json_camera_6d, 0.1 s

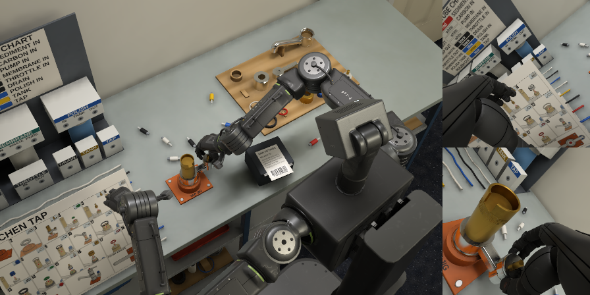R -41 35 1776, 0 56 83, -79 -50 34, 29, tips 12 18 104, 21 60 105, 5 60 105, -9 35 48, -18 35 43. L -233 159 1447, 0 55 83, 65 64 -42, 81, tips 13 10 103, 18 -89 104, 3 -90 105, -11 -90 102, -24 -88 86. Base. Camera 1597, 1 -55 -83
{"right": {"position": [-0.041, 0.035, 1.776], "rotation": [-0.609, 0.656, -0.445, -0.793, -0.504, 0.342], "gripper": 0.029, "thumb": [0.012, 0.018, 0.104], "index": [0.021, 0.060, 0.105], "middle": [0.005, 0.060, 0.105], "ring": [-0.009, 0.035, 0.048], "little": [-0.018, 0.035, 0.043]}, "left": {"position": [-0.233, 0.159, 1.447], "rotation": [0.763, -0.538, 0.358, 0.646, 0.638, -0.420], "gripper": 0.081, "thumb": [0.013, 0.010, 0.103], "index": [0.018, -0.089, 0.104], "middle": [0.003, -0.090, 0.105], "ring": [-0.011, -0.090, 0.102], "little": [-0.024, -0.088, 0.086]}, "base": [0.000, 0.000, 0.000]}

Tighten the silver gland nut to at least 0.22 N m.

{"right": {"position": [-0.041, 0.034, 1.776], "rotation": [-0.784, 0.516, -0.344, -0.620, -0.658, 0.428], "gripper": 0.029, "thumb": [0.012, 0.019, 0.104], "index": [0.021, 0.062, 0.105], "middle": [0.005, 0.062, 0.105], "ring": [-0.009, 0.034, 0.048], "little": [-0.018, 0.034, 0.043]}, "left": {"position": [-0.233, 0.159, 1.447], "rotation": [0.763, -0.538, 0.358, 0.646, 0.638, -0.419], "gripper": 0.081, "thumb": [0.013, 0.010, 0.103], "index": [0.018, -0.089, 0.104], "middle": [0.003, -0.090, 0.105], "ring": [-0.011, -0.090, 0.102], "little": [-0.024, -0.088, 0.086]}, "base": [0.000, 0.000, 0.000]}
